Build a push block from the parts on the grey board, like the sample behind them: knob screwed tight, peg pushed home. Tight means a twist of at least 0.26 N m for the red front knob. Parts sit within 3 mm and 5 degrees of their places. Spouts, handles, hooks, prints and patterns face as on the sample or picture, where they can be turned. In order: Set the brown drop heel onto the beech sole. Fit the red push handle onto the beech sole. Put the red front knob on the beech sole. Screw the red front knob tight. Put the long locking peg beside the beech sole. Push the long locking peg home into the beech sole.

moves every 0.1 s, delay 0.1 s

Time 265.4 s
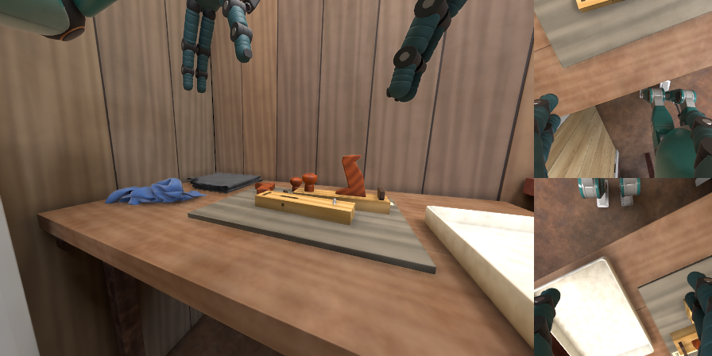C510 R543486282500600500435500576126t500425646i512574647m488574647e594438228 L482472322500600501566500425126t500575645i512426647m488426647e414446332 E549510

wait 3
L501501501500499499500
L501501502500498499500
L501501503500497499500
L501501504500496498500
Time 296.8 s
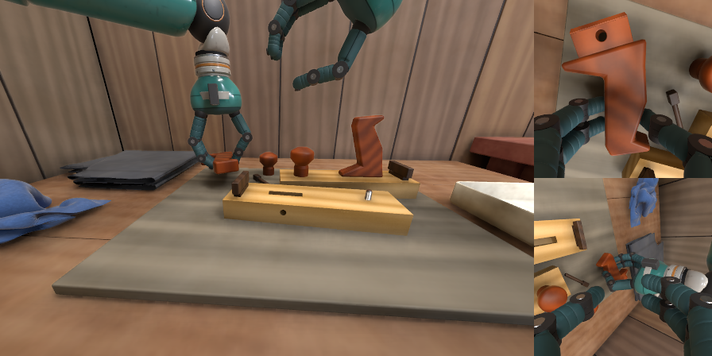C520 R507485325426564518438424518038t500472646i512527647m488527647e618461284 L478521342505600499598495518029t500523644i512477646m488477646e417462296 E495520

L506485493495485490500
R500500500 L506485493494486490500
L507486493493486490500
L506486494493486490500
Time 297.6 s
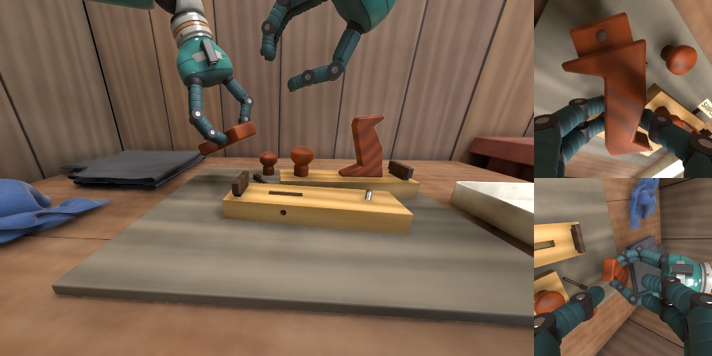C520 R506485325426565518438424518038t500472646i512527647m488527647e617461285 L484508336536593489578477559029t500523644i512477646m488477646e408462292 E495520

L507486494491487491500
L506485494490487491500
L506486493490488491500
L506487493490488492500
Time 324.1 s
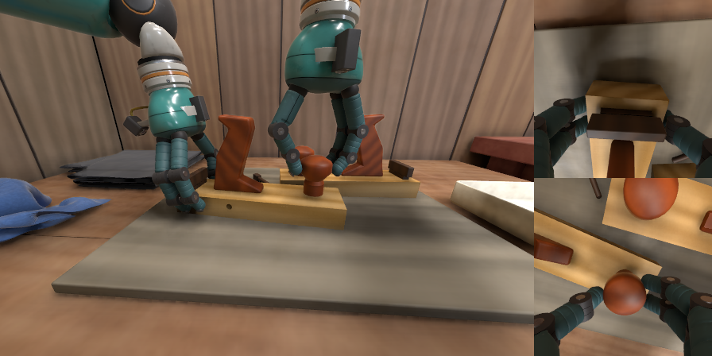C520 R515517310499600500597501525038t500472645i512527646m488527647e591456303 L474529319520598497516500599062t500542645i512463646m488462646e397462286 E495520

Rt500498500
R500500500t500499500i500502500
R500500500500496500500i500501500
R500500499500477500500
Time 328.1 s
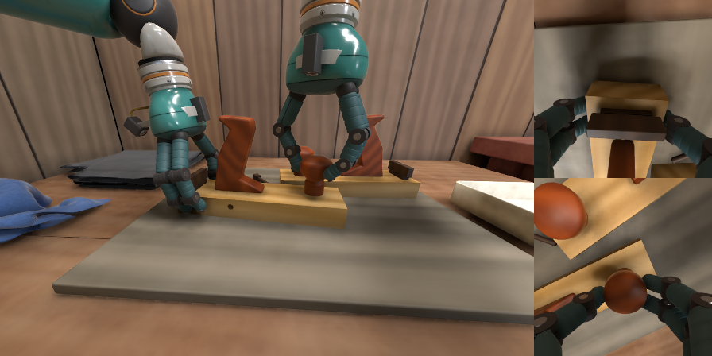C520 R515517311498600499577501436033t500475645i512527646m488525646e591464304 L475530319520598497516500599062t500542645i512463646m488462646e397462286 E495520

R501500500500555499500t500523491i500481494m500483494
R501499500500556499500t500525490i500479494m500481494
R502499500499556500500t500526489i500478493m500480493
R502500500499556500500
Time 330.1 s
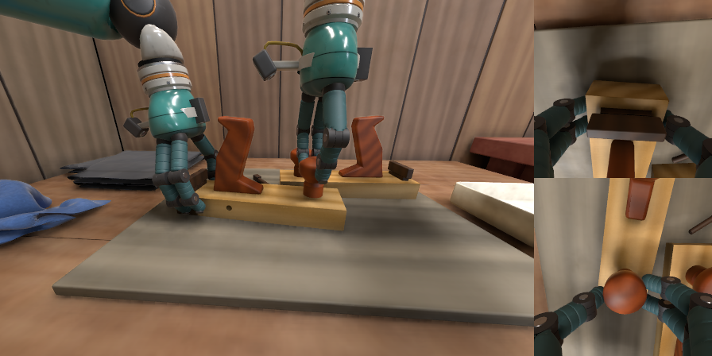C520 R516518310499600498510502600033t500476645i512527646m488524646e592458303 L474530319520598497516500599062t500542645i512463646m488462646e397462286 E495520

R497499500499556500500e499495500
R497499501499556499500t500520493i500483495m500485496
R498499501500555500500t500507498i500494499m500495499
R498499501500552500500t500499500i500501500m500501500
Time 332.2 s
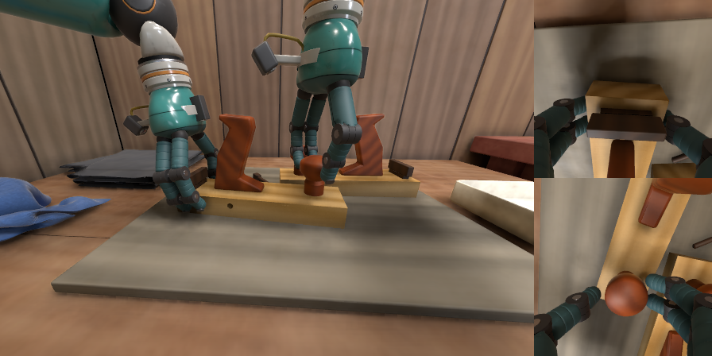C520 R516517310498600499460500592045t500468645i512531647m488531647e592458303 L475529319520598497516500599062t500542645i512463646m488462646e397462286 E495520

R501501501500444500500
R501500501500444500500e501502500
R500500501501444501500
R500499501501445501500
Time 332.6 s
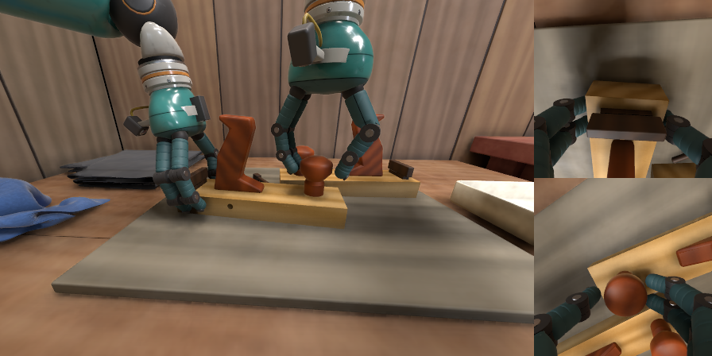C520 R516517310499600499406499533045t500468645i512531647m488531647e592460303 L475529319520598497516500599062t500542645i512463646m488462646e397462286 E495520

R500500501500445500500
R500500501500444500500e500500500
R500500501501444501500
R500500501501444501500
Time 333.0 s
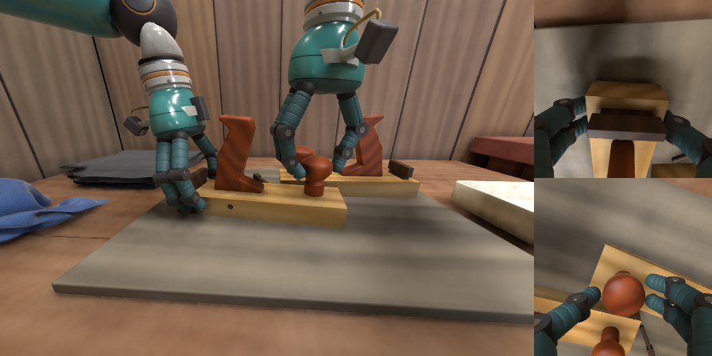C520 R516517310499600499407498463045t500468645i512531647m488531647e592461303 L475530319520598497516500599062t500542645i512463646m488462646e397462286 E495520

R499501500501444500500
R499500501501445500500
R499500501501444500500e499501501
R499500500501444501500
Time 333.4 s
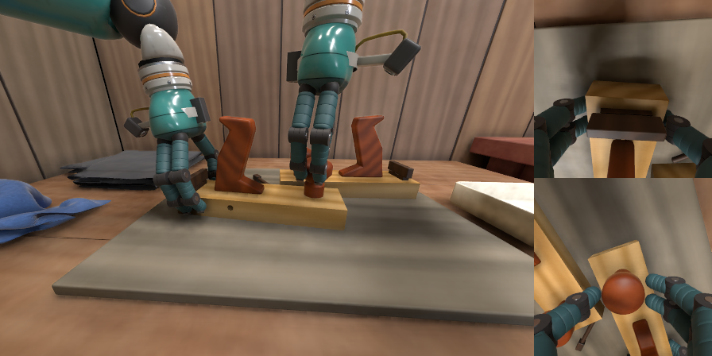C520 R516518311498600499474499404045t500468645i512531647m488531647e592463303 L475530319520598497516500599062t500542645i512463646m488462646e397462286 E495520

R499500500501444501500
R499500500501445500500
R499500499501444500500e499500500
R499499499501444500500t500505500i500495500m500495500
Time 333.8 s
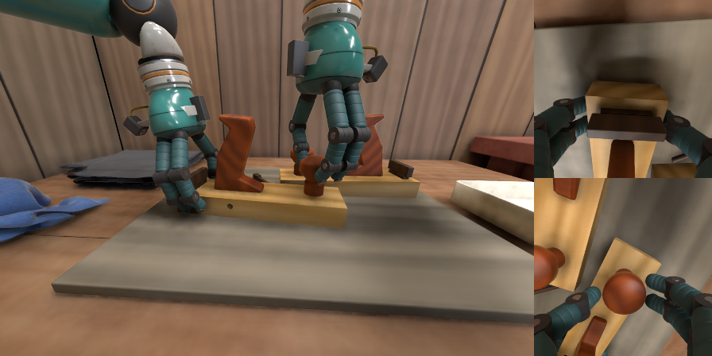C520 R515517311498600499544500410045t500468645i512531647m488531647e591464304 L475529319520598497516500599062t500542645i512463646m488462646e397462286 E495520

R499500499500444500500
R500501499500453500500t500505500i500495500m500495500
R500500500500474501500t500505500i500499500m500495500
R500500500500492501500t500505500m500499500
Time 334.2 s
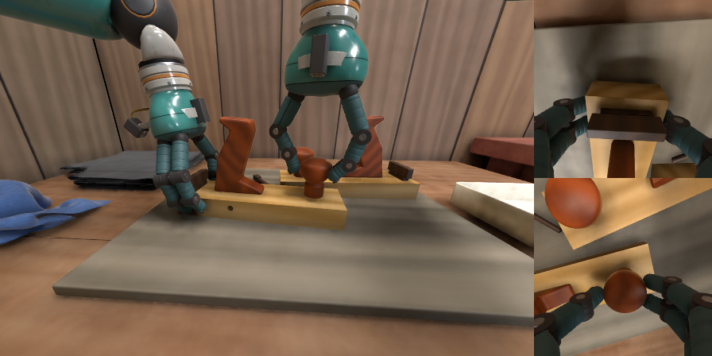C520 R515518310498600499596501472037t500473645i512528647m488526647e591465304 L475530319520598497516500599062t500542645i512463646m488462646e397462286 E495520

Rt500507498i500493498m500494498
Rt500516494i500485496m500487496
R500500500500509500500t500518493i500483495m500485495
R500500501500530499500t500518494i500483496m500485496e498496501
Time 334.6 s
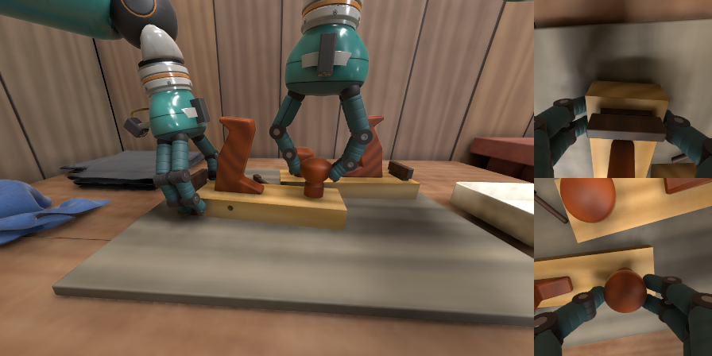C520 R515518310498600499597502474034t500475645i512527647m488525646e591465303 L475530319520598497516500599062t500542645i512463646m488462646e397462286 E495520

R500500501499547499500t500518494m500485496
R501499501499554499500t500520493i500482495m500484496
R501500501499556499500t500522491i500480494m500482494
R501500501499556499500t500525489i500479493m500480493e502494499
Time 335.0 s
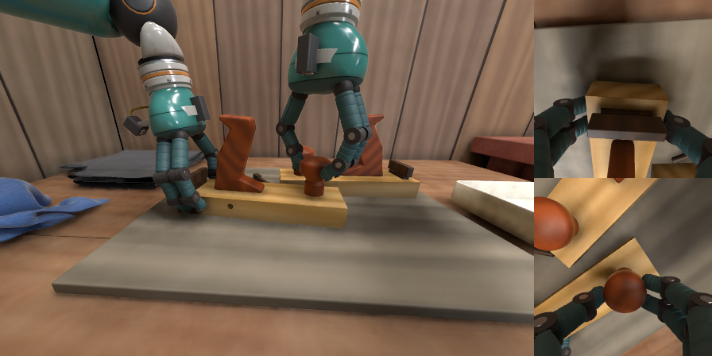C520 R515517311498600499566500425033t500475645i512527647m488524646e591464304 L475529319520598497516500599062t500542645i512463646m488462646e397462286 E495520

R502500500499556499500i500478493
R502500500499556499500
R502500500499556499500
R502499499499556500500
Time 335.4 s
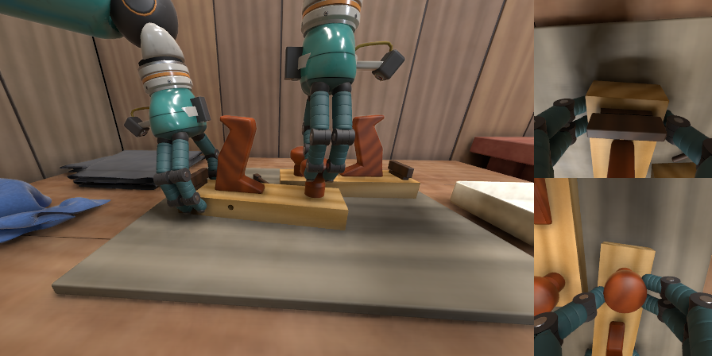C520 R516517311498600499479498402032t500476645i512527647m488524646e592462303 L475530319520598497516500599062t500542645i512463646m488462646e397462286 E495520

R501499499499557500500e504495498 Lm500524494
R501500499498556499500
R501499498498556499500
R501499498498556500500
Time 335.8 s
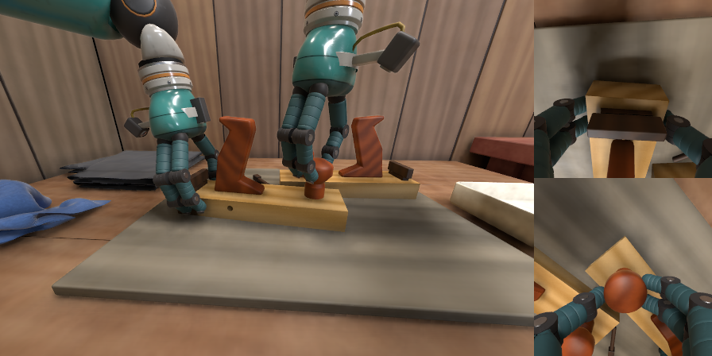C520 R516518311498600499419497441032t500476645i512527647m488524646e592462303 L475530319520598497516500599062t500542645i512463646m488462646e397462286 E495520

R500499498499556500500e502495499
R500499498499556499500
R499499499499556499500
R499499499499556500500
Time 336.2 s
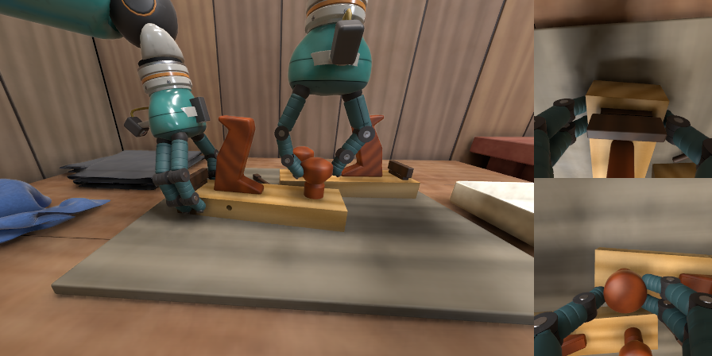C520 R516517310498600498404498529032t500476645i512527647m488524646e592460303 L475530319520598497517500599062t500542645i512463646m488462646e397462286 E495520

R499499499499556500500e501495499
R499499499499556500500
R498499499499556500500
R498500500499556500500
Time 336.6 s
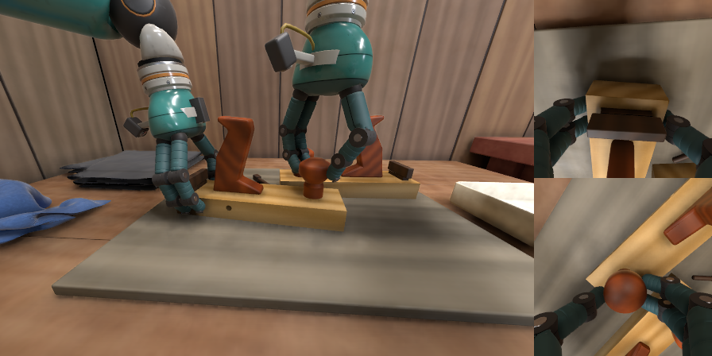C520 R516518310497600499447500585032t500476645i512526647m488524646e593459302 L474530319520598497517500599062t500542645i512463646m488462646e397462286 E495520

R498499500499556500500e498494500
R497499500499556500500
R497499500498556500500
R498500501498556500500
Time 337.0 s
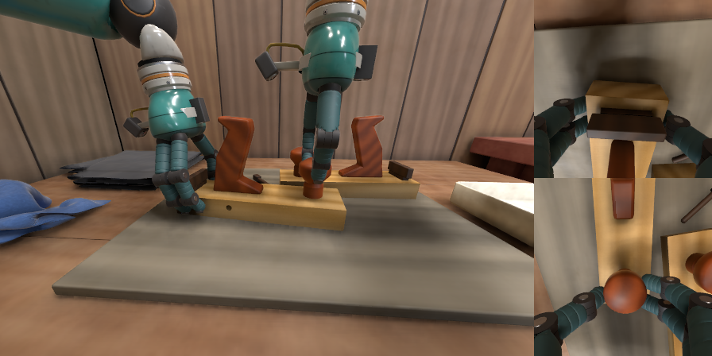C520 R516518310498600500527501596032t500476645i512526647m488524646e592457302 L474530319520598497516500599062t500542645i512463646m488462646e397462286 E495520

R498499501499555500500t500515495i500486496m500487496e499495500
R498499501499556500500t500503500i500498500m500498500
R498499501499547500500t500499500i500501500m500501500
R499499501499527500500t500498500i500502500m500502500
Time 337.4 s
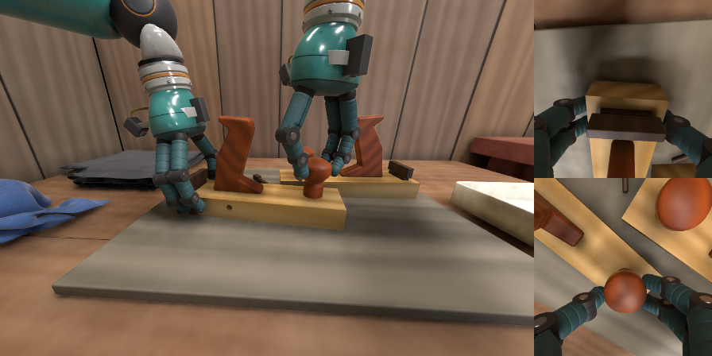C520 R515518310498600500589502546034t500475645i512527647m488525646e592456303 L474530319520598497516500599062t500542645i512463646m488462646e397462286 E495520

Rt500497500i500503500m500503500
Rt500495500i500504500m500504500
Rt500495500m500504500
Ri500501500
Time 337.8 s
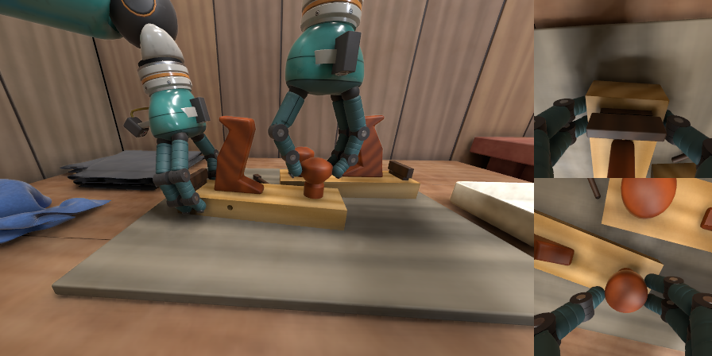C520 R515517310498600499597502524041t500472645i512531647m488529647e591455303 L475530319520598497516499599062t500542645i512463646m488462646e397462286 E495520

R500500500500485500500m500501500
R500500500501463500500t500499500e501500500
R500500499501449500500
R501500499501445500500
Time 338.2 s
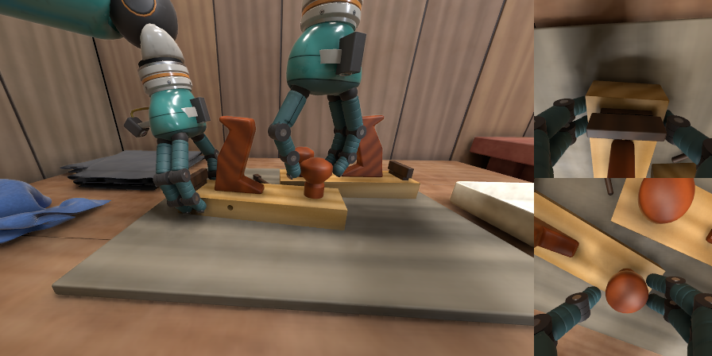C520 R515517310498600499588502547046t500468645i512532647m488531647e591456303 L475530319520598497516499599062t500542645i512463646m488462646e397462286 E495520

R501500499501444501500
R501500500501444501500e503502499
R501500500501445500500
R501500500501445500500
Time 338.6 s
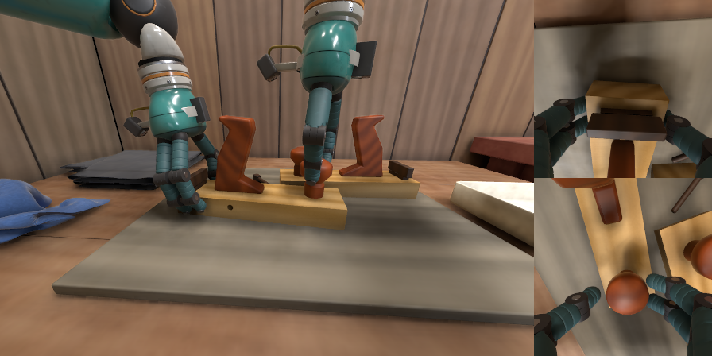C520 R515517310497600499525501597046t500468645i512532647m488531647e592457303 L475530319520598497516500599062t500542645i512463646m488462646e397462286 E495520

R501501500501444500500
R502500501501444500500e501502500
R501500501501444500500
R500500501501444500500
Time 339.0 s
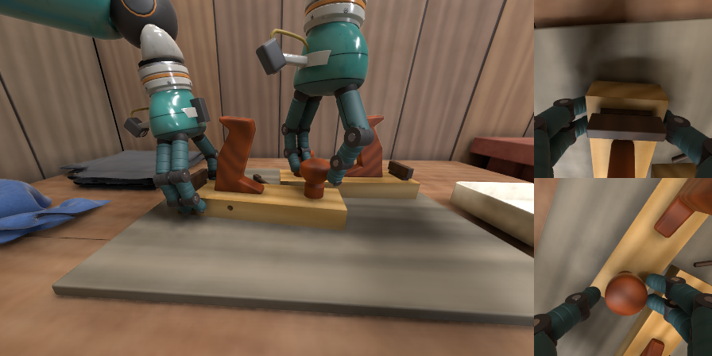C520 R516517310498600499446499584046t500468645i512532647m488531647e592459303 L475530319520598497516499599062t500542645i512463646m488462646e397462286 E495520

R500500501501444500500
R501500501501444500500e500502500
R500500501501444501500
R500500501500444501500
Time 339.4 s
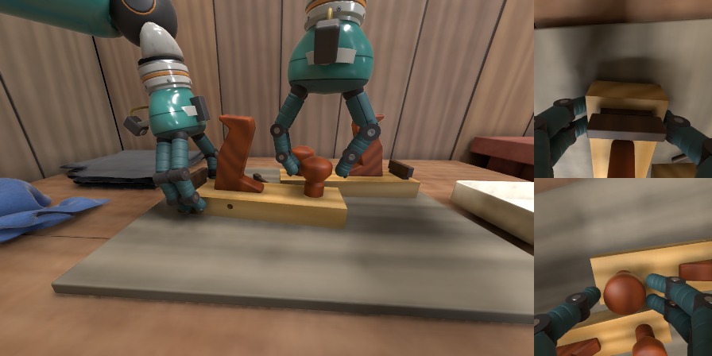C520 R516517310498600500402498518046t500468645i512532647m488531647e592460303 L475529319520598497516499599062t500542645i512463646m488462646e397462286 E495520

R500500501501444500500e500501500
R500500500501444500500
R499500500501444500500
R499501501501444500500
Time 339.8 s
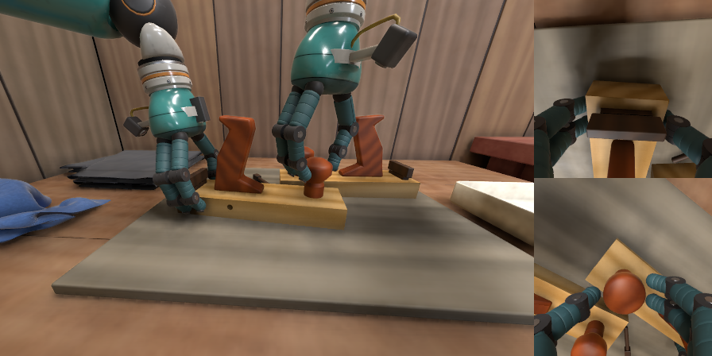C520 R516517311498600500420498440046t500468645i512532647m488531647e593461303 L475530319520598497516499599062t500542645i512463646m488462646e397462286 E495520

R499500501501444500500e498501501
R499500500501445500500
R499499500501445501500
R499500500501444501500
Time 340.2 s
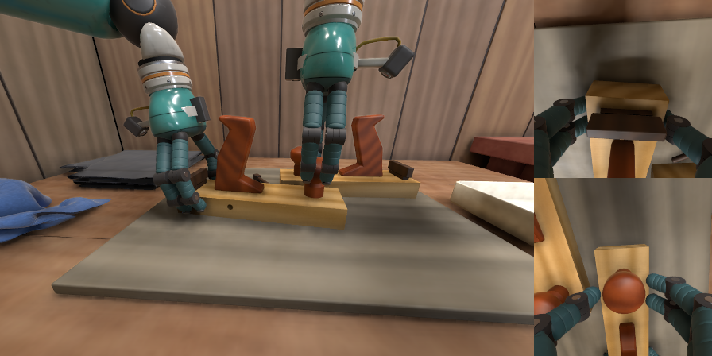C520 R516517311498600499490499401046t500468645i512532647m488531647e592462303 L475530319520598497516500599062t500542645i512463646m488462646e397462286 E495520

R499500500501444500500e498501501
R499500499501443500500i500498499m500499500
R499500499501444500500t500505500i500494499m500495500
R500500499501444501500e499502500
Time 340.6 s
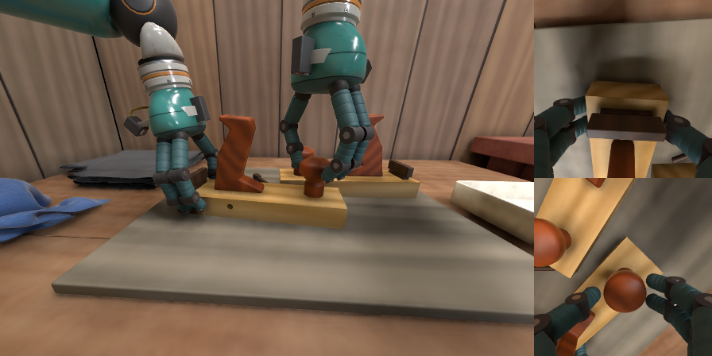C520 R515517311498600499566501425046t500468645i512532647m488531647e591463304 L475529319520598497516500599062t500542645i512463646m488462646e397462286 E495520

R500500500501459501500i500495500m500495500
R500500500501480500500t500505500i500501500m500495500
Ri500501500m500498500
R500500500500500500500t500501500i500499500
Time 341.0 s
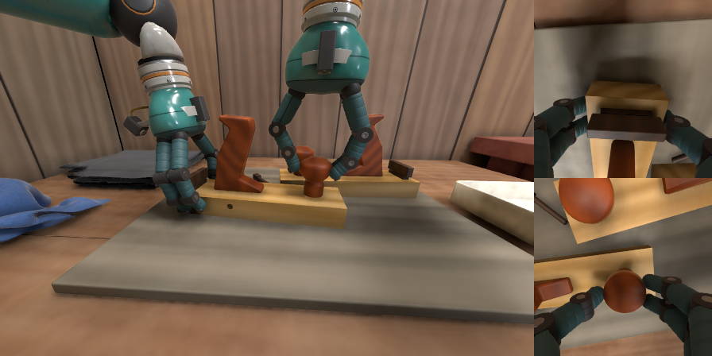C520 R515517310498600499597502474037t500473645i512528647m488526647e591464304 L475530319520598497516499599062t500542645i512463646m488462646e397462286 E495520

R500500500t500510497i500490498m500491497
R500500500499515500500t500520492i500482495m500483494
R500500501499537500500t500526489i500479493m500478492
R500500501499551500500i500480494e502496499
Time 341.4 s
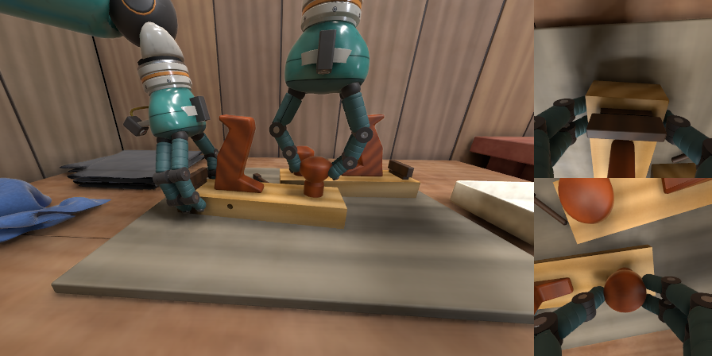C520 R515517310498600499594502467033t500475645i512527646m488525646e591464304 L475530319520598497516499599062t500542645i512463646m488462646e397462286 E495520

R501500501500555500500i500479494
R501500501499555499500
R501499500499556500500
R501499500499556500500e502496499
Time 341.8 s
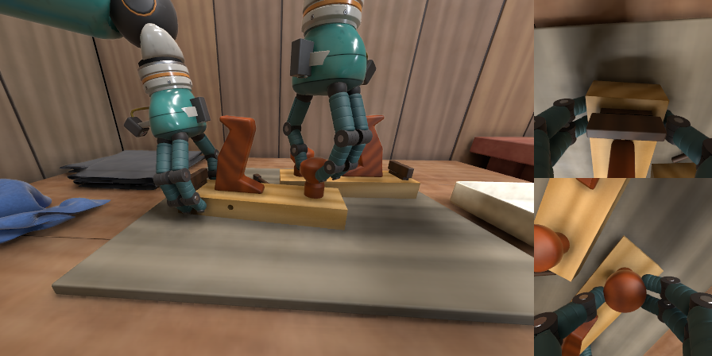C520 R515518311498600499534500406032t500476645i512526646m488524646e592463303 L475530319520598497516499599062t500542645i512463646m488462646e397462286 E495520

R502500500499556500500
R502500500499556500500
R501500499499556500500
R501500499499556500500e499496500
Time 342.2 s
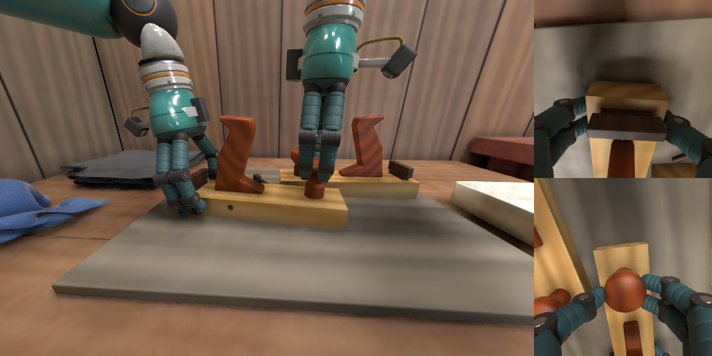C520 R516518311497600500454499411032t500476645i512526646m488524646e592462303 L475530319520598497516499599062t500542645i512463646m488462646e397462286 E495520

R501499499498556500500
R501499499498556500500
R500499499499556500500e501494499
R500499498499556500500
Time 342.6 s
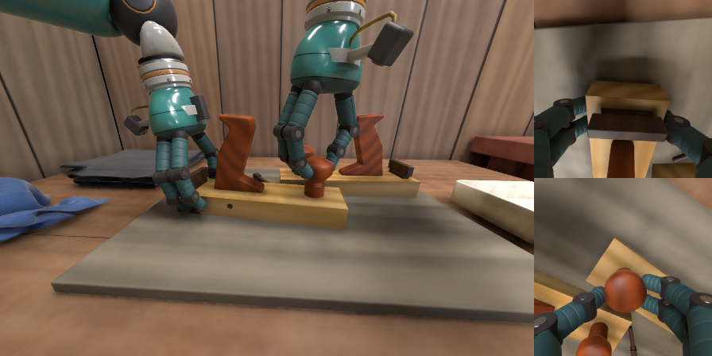C520 R516517311498600500404498473032t500476644i512526647m488524646e592460303 L475529319520598497517500599062t500542645i512463646m488462646e397462286 E495520

R500499498499556500500
R500500498499556500500
R499499499499555500500
R498499499499555500500e500494500
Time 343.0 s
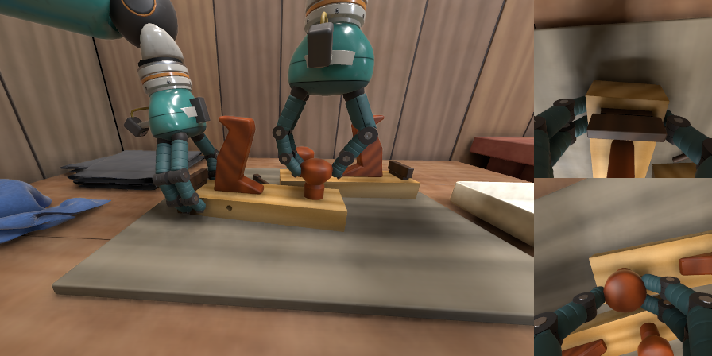C520 R516518310499600500415499553032t500476645i512526647m488524646e592460303 L475530319520598497517500599062t500542645i512463646m488462646e397462286 E495520

R498499499499556500500
R498499500499556500500
R498500500499556501500
R498500500500556500500
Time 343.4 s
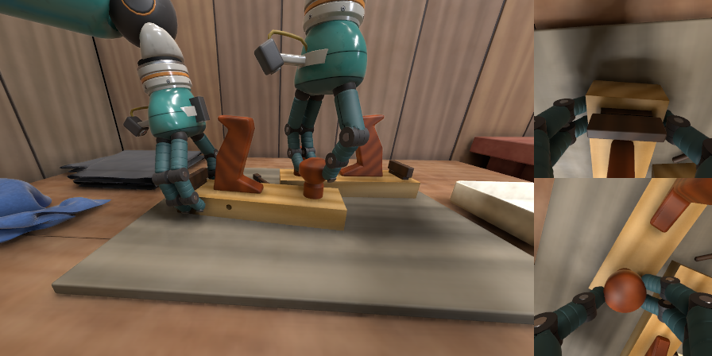C520 R516517310499600499481501598032t500476645i512526647m488524646e592458303 L474530319520598497517500599062t500542645i512463646m488462646e397462286 E495520

R498499500499556500500e498494500
R498499501499556500500
R498499501499556500500i500480493m500481494
R498499501499556500500t500512497i500490498m500491498
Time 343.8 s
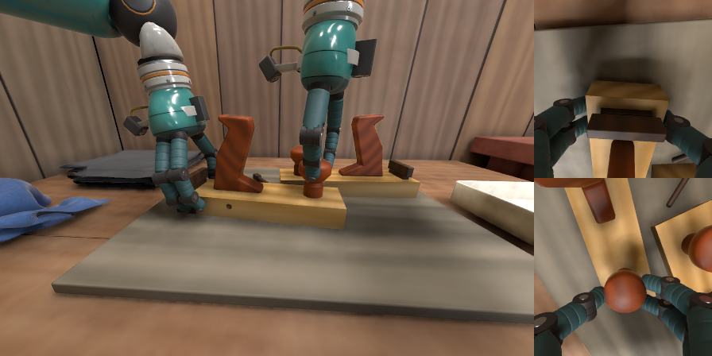C520 R516517310499600499551501586032t500476645i512526647m488524646e592456303 L474529319520598497516500599062t500542645i512463646m488462646e397462286 E495520

R498499501499556500500t500499500i500500501m500500501
R498499501500541501500t500498500i500502500m500501500e500495499
R499499501500519501500t500497500i500503500m500503500
R500500500t500497499i500503499m500503499
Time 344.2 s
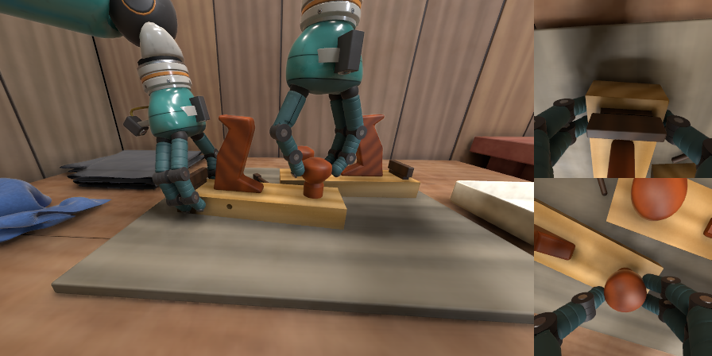C520 R515517310498600499596502528036t500474645i512528647m488526647e591455303 L474530319520598497516500599062t500542645i512463646m488462646e397462286 E495520

Rt500497499i500503499m500502499
Rt500498500
R500500500500486500500i500501500
R500500500501464500500t500499500
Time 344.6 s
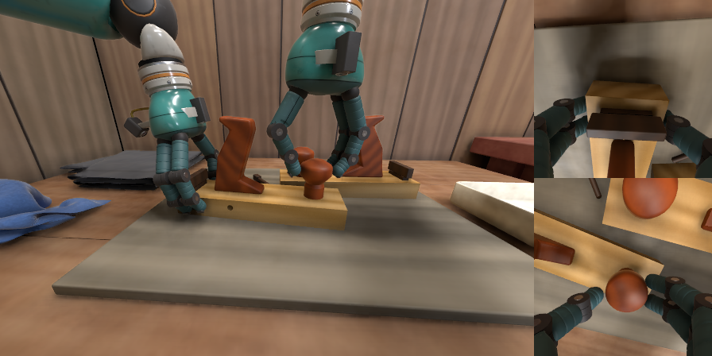C520 R515517310498600499597503525042t500471644i512531646m488529646e591455303 L475530319520598497516500599062t500542645i512463646m488462646e397462286 E495520

R501500499501448500500t500498500m500501500
R501500499501444500500
R501500499501443500500e501501500
R501500500501444501500t500499501
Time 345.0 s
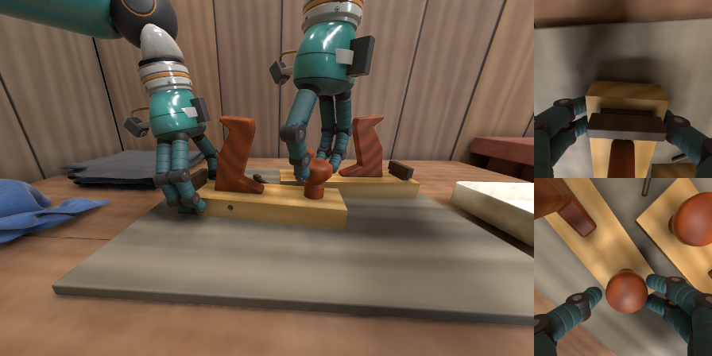C520 R515517310498600499562502579044t500469644i512531646m488530646e592457303 L475530319520598497516499599062t500542645i512463646m488462646e397462286 E495520

R501500500501444501500m500501501
R501500500501443500500
R501500500501443500500e500501500
R501500501501443501500
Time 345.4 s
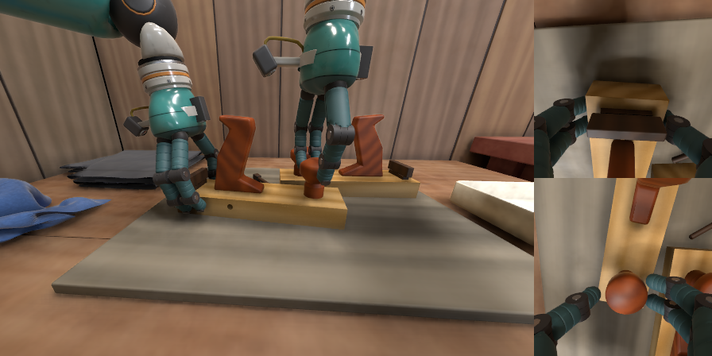C520 R516517310498600499473500596046t500468645i512531646m488531647e592458303 L475530319520598497516499599062t500542645i512463646m488462646e397462286 E495520

R501500501501444501500
R501501501501444500500
R500500501501444500500e501500500
R500500501501444500500
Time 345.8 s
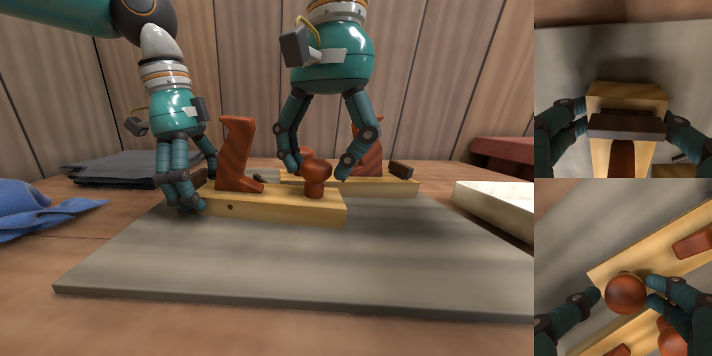C520 R516517310498600499410498544046t500468645i512531646m488531647e593460303 L475530319520598497516500599062t500542645i512463646m488462646e397462286 E495520

R500500501501444500500
R500500501501443501500
R500500501501443501500
R500500501501443500500e501500500
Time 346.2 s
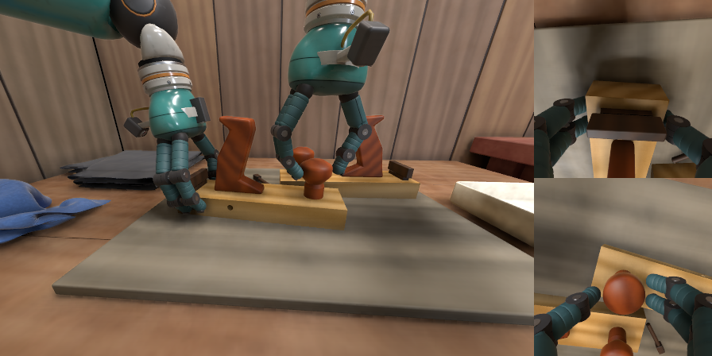C520 R516517310497600499407497464046t500468645i512531646m488531647e593462303 L475530319520598497516500599062t500542645i512463646m488462646e397462286 E495520

R499500500501444500500
R499500500501444501500
R499500500501444501500
R499500501501443500500
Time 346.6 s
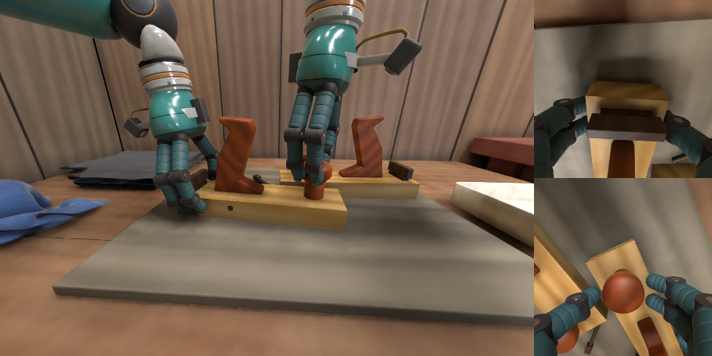C520 R516518311497600499464498407046t500468645i512531646m488531647e592463303 L475530319520598497516499599062t500542645i512463646m488462646e397462286 E495520

R499500500502443500500e498501501
R499500500502444501500t500501500m500499500
R499499500501444501500t500505500i500495500m500495500
R499500500501444500500
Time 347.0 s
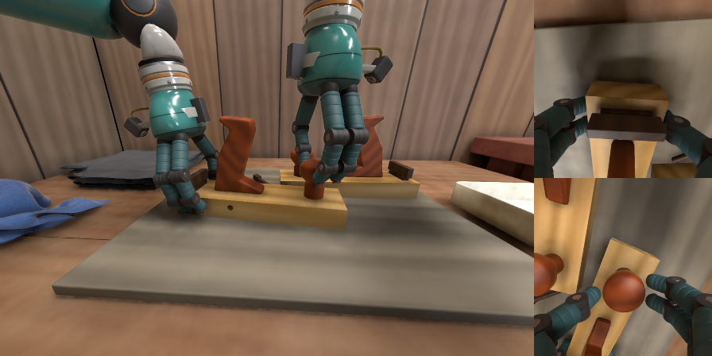C520 R515518311497600499545500411045t500469645i512531646m488531647e592464303 L475530319520598497516499599062t500542645i512463646m488462646e397462286 E495520

R499500500501458500500t500505500i500495500m500494500
R500500499500480500500t500505500i500499500m500494500
R500500500500495500500t500505500i500501500m500499500
Rt500505499i500495499m500496499
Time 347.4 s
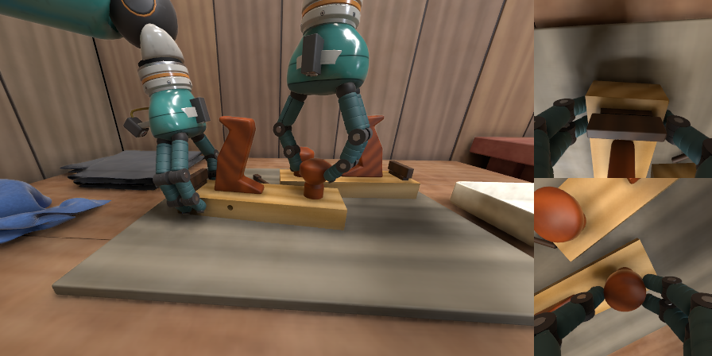C520 R515517311498600499582501442036t500474646i512528647m488526647e591465304 L475530319520598497516499599062t500542645i512463646m488462646e397462286 E495520

Rt500515495i500487497m500488496
R501501500500514500500t500522490i500480494m500481493e502496499
R501500500499535500500t500522491
R501500500499548499500t500523491i500481494m500481494
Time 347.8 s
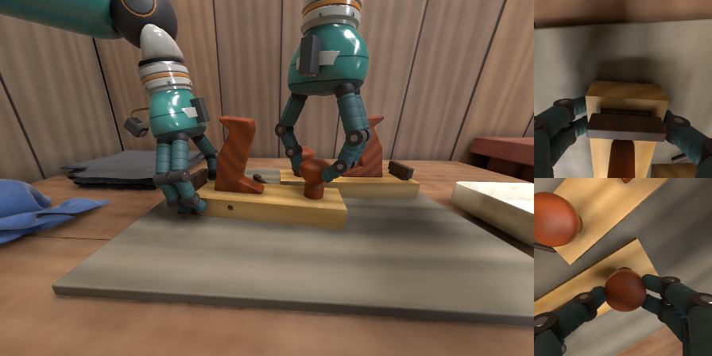C520 R515518311498600499572501431032t500476645i512526646m488524646e591464303 L475530319520598497516499599062t500542645i512463646m488462646e397462286 E495520

R501500500499552499500t500524490i500480494m500480494
R501500500499553499500t500526489i500479493m500479493e501496500
R502500500499553500500
R502500500499553499500
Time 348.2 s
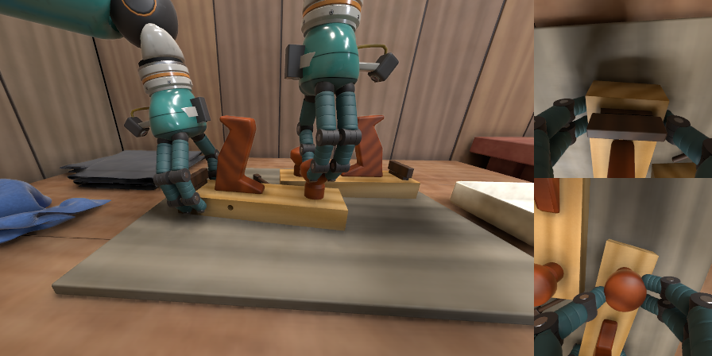C520 R515517311498600499504499400032t500476645i512526646m488524646e592463303 L475530319520598497516500599062t500542645i512463646m488462646e397462287 E495520

R502500500499553499500
R501500499499553499500e502494499
R501500499499553500500
R501500499498554500500
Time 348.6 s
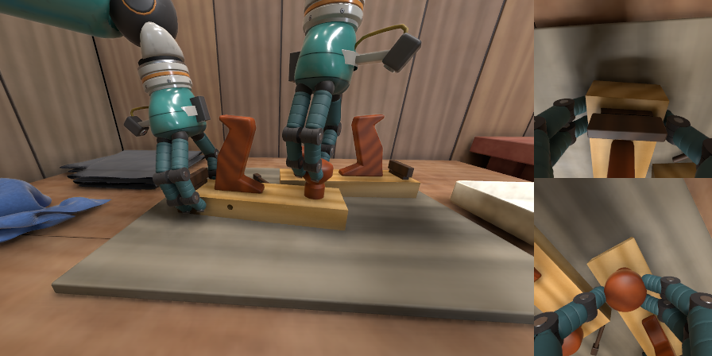C520 R516517311498600500432498426032t500476645i512526646m488524646e592461303 L475530319520598497516500599062t500542645i512463646m488462646e397462286 E495520

R501500499498553500500
R501500499499553500500
R500499498499553500500e501495499
R500499498498553500500
